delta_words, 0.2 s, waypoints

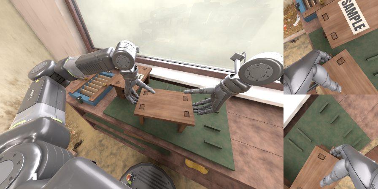R 207 339 271, -76 56 32, 56 82 -12, 92, tips 15 -9 124, 21 98 126, 4 99 126, -13 101 122, -28 100 104. L -6 349 316, 65 76 -8, 73 -65 -22, 91, tips 15 9 124, 21 -98 126, 4 -98 126, -12 -102 122, -28 -101 104. Base. Camera 525, -4 74 68, 100 5 0

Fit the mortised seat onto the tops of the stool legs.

R right 4 up 14 near 1 tipaway 1 tipleft 2 close 12i500502499m500476499r500500500l500502500 L left 5 up 12 tipright 2 close 12t500500500i500511502m499513500l500499500 B500500500
